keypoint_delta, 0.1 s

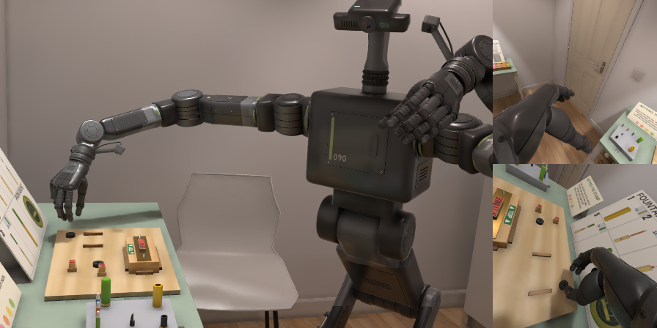R -426 462 1415, 1 100 0, -29 0 -96, 32, tips 15 23 124, 24 71 126, 6 71 125, -10 40 65, -21 39 59. L 242 108 908, -73 68 1, 10 10 99, 96, tips 15 12 123, 21 -106 124, 4 -106 125, -13 -107 122, -28 -104 102. Camera 1320, 1 21 98, 100 -7 0

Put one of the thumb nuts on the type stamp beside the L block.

R493522505497499505500499495t500498500i500501500m500501500r500500501l500500500 L500500499500501501500501501
